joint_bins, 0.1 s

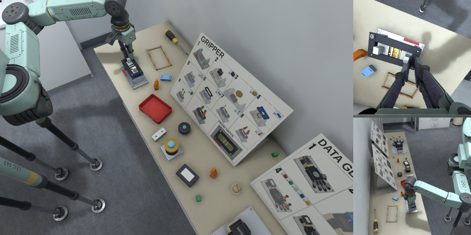R joints -99 96 78 114 80 98 128, 555 294 91, 1 0 -100, -58 81 0, 13. Torso joints 617. Base. Camera 593 -457 784, 12 48 -87, 97 -23 0

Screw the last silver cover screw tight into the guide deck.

130 128 129 124 129 128 129 27 128 128 128 128
